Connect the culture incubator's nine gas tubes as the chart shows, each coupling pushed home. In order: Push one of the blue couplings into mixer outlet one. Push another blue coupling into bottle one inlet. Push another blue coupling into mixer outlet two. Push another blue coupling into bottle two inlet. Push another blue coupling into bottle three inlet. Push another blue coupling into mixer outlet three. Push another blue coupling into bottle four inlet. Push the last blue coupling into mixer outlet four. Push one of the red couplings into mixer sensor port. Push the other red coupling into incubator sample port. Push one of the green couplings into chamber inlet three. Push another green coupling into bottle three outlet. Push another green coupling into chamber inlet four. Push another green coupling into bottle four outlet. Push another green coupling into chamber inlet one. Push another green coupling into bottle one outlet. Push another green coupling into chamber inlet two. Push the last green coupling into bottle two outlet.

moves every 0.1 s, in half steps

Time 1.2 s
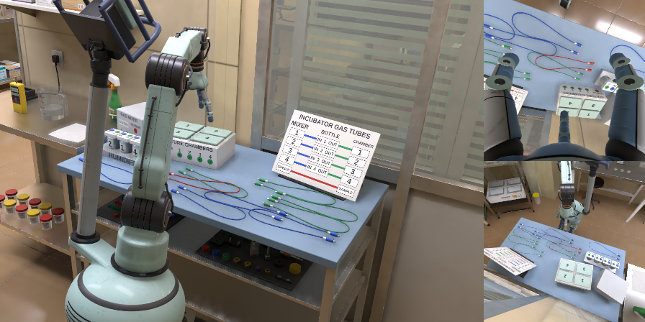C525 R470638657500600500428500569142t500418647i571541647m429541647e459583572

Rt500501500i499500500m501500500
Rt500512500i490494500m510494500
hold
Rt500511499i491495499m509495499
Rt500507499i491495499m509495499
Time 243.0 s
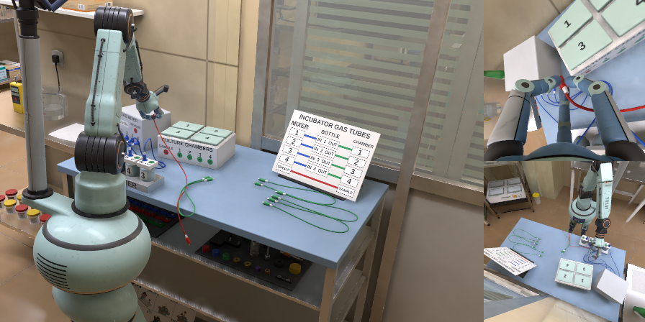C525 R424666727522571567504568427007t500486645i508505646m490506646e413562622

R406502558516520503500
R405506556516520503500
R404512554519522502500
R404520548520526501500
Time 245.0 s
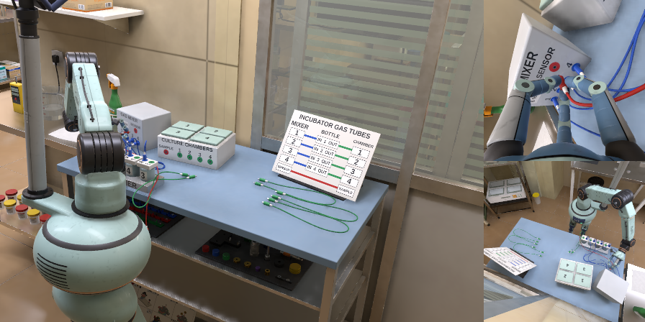C525 R390696746563544563469590469007t500486645i508505645m490506646e377604655

hold
hold
hold
hold
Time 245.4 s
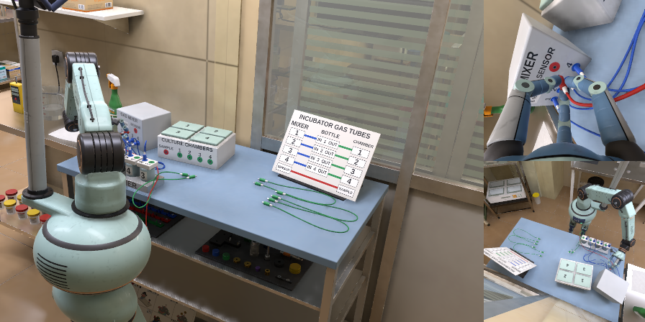C525 R390696746563544563469590469007t500486645i508505645m490506646e377604655

hold
hold
hold
hold
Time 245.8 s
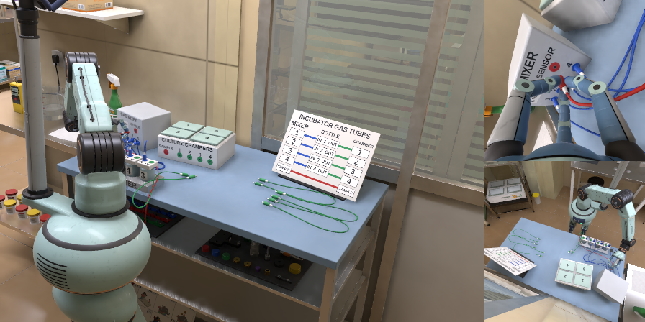C525 R390696746563544563469590469007t500486645i508505645m490506646e377604655

hold
hold
hold
hold
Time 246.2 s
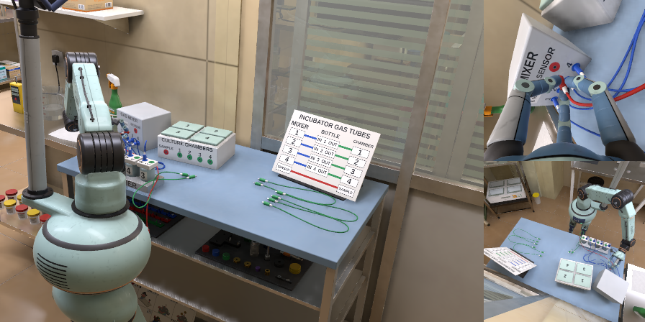C525 R390696746563544563469590469007t500486645i508505645m490506646e377604655

hold
hold
hold
hold
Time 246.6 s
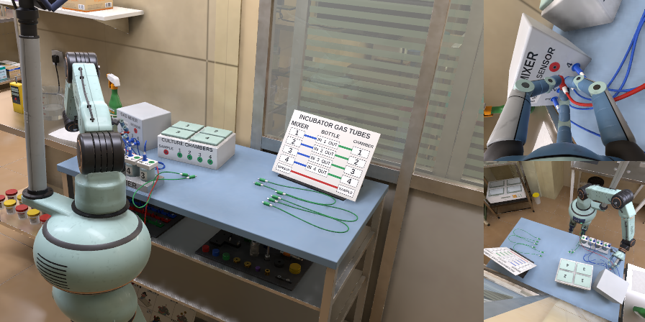C525 R390696746563544563469590469007t500486645i508505645m490506646e377604655

hold
hold
hold
Rt500512494m529488479
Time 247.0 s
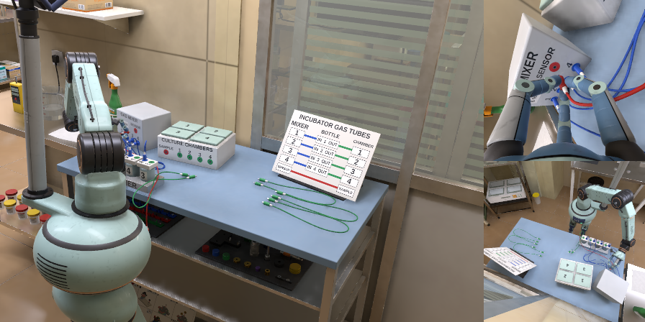C525 R390696746563544563469590469007t500486645i508505645m490506646e377604655

hold
hold
Rm529487478
hold
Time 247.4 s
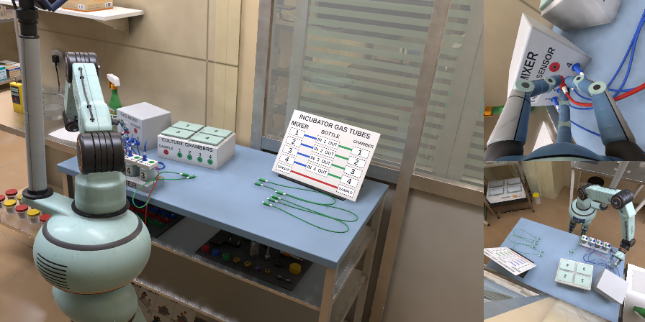C525 R390696746563544563469590469007t500486645i508505645m490506646e377604655

hold
hold
hold
R502500501
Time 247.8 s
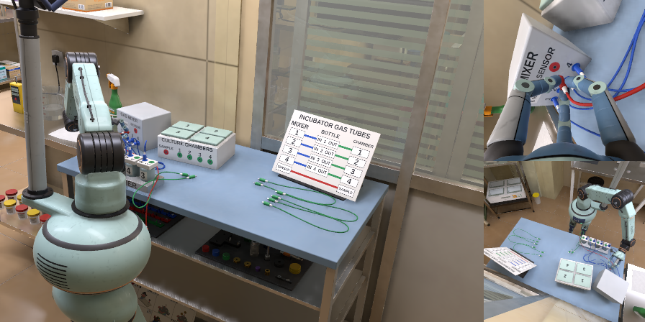C525 R390696746563544563469590469007t500486645i508505645m490506646e377604655

R505502504501500498500
R506502508503500497500
R508502509503500497500
R508502506504500498500
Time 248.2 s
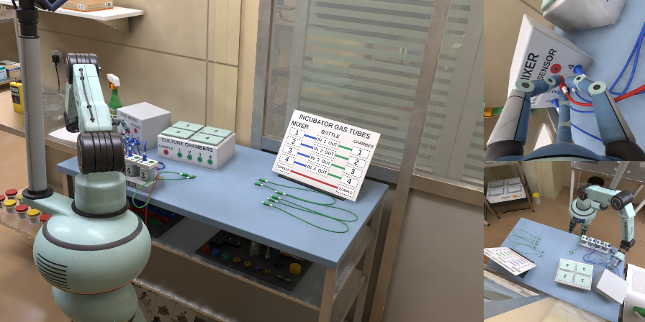C525 R391696747564542564470591470007t500486645i508505645m490506646e378605656

R508504506505500497500
R506504508
R508502509503498497500
R509500508504498495500
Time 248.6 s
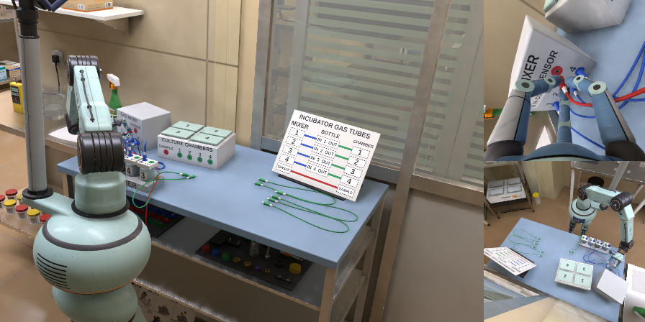C525 R392697749565539565472592472007t500486645i508505645m490506646e378607657

R509502508
R506502508
R506500508
R506498505
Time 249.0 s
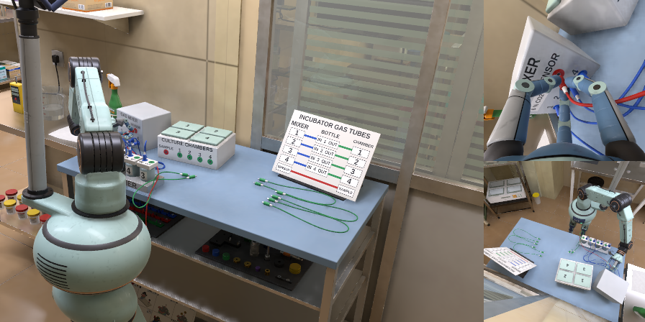C525 R394697751565537566474593473007t500486645i508505645m490506646e379608658

R505500504
R505500507m529488479
R506502508
R506502508
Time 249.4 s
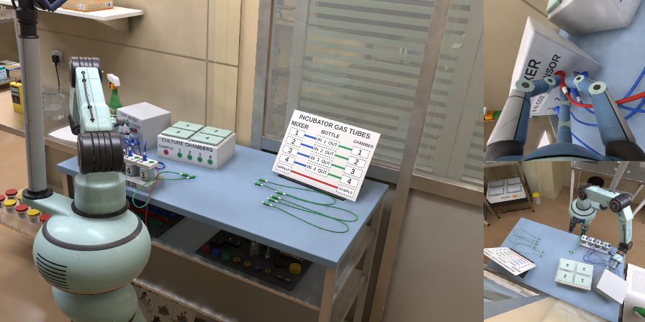C525 R395697751565537566474593473007t500486645i507505645m490506645e379609658

R509502508
R511504509
R511504512
R511504512i473490481m528488480
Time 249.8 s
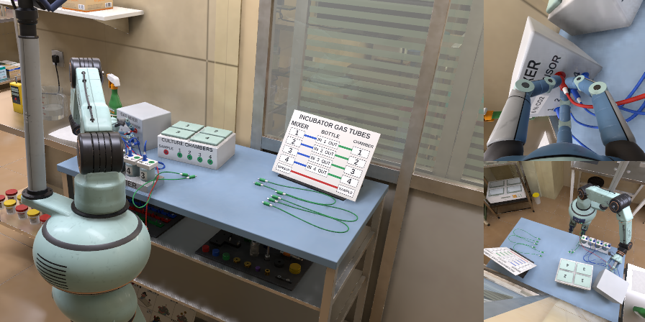C525 R395697752565537566474593473007t500487645i507506645m491507645e380609658

R513502513
R514502514
R516502515
R517504517t500515491i477484482m524484482
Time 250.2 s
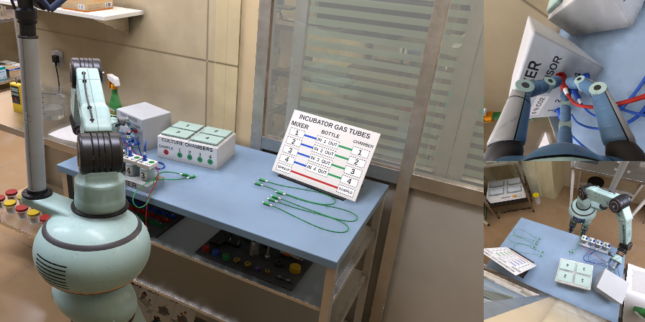C525 R396697753565537566474593473007t500487644i507506645m491508645e380609659

R514504514
hold
hold
R509502508t500514493i477486484m522485484
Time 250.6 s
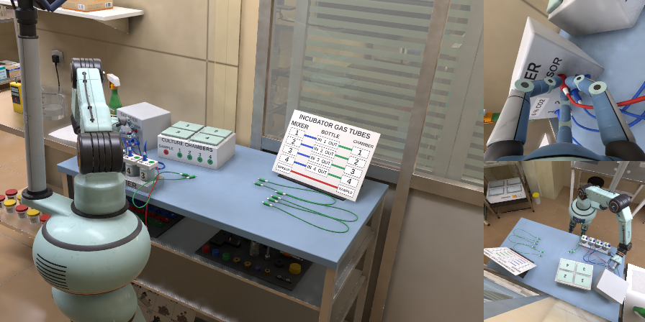C525 R396697753565537566474593473006t500487644i508506645m491507645e380610659

R505502504t500512494i480487486m520486486
R501502498t500511495i481488487m519487487
R498500496t500511495i482489488m518488488
Rt500511495i483490489m517489489
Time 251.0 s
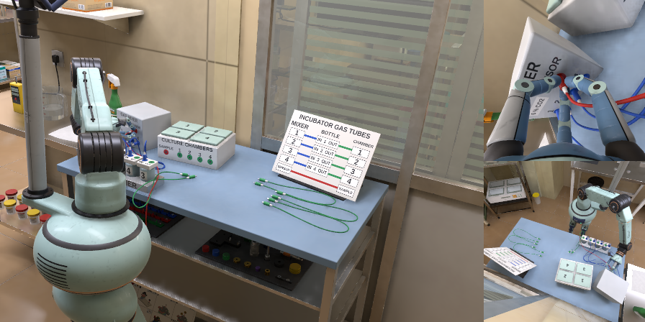C525 R396697752565537566474593473007t500486645i508504645m490506646e380609659

Ri484491489m517490489
Rt500511495i484492490m517491490
Rm516491490
Ri485492490
R500500497t500510495i485492491
R498500496
hold
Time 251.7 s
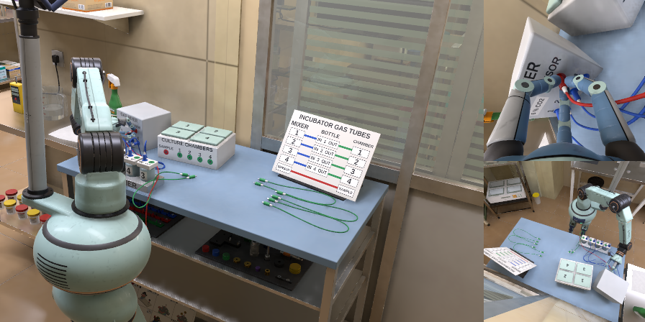C525 R396697752565537566474593473008t500485645i508504646m490506646e380609658

hold
R498500499t500505498i492496496m508496496
R500500500t500501500i499500500m501500500
R502500501t500498500i502501500m498501500
Rt500496500i503502500m497502500
R500500500t500494500i509505499m493504499
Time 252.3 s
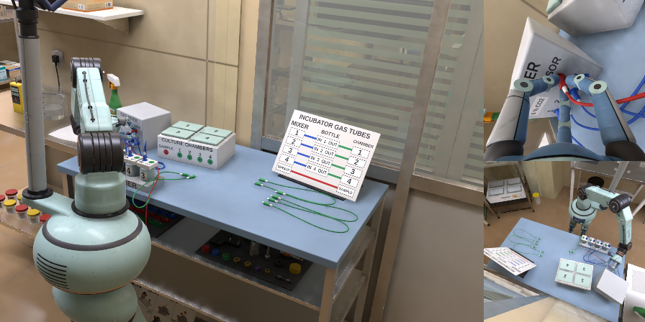C525 R396697752565537566474593473012t500483646i510505646m488508647e380609659

R497500497t500492501i509505500m493504500
R494500495t500497500i507504500m495502500
R492498491t500501501i503502501
R489492488t500502500
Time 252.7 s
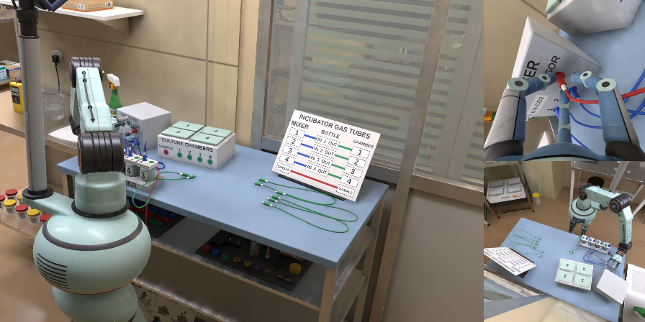C525 R395697751565537566474593473027t500478646i518510646m482511646e379608658

R487484487
R487474487
R488466490499500502500
R478456495495492503500
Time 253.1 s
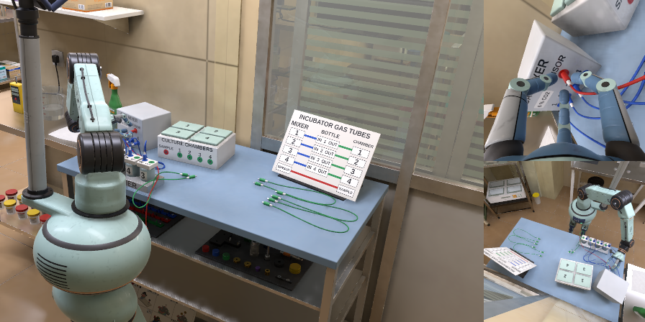C525 R392692748565538566473593473026t500479646i518510647m482510646e378604655

R469446500489482504500
R469432500484470507500
R481422498478464508500
R520420482472458508500
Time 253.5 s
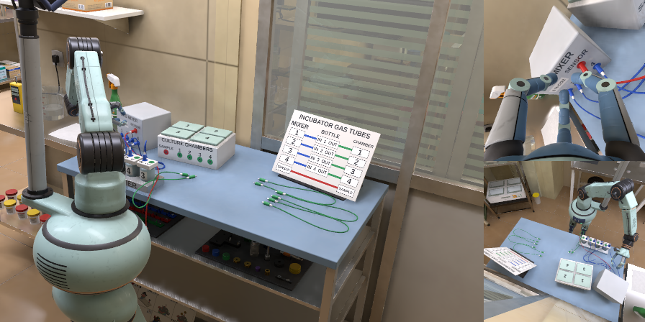C525 R386678748549548573477588458026t500479646i518510647m482510646e383588647

R560430464470454509500
R590448444471456507500
R605466431472460506500
R610478422476464504500
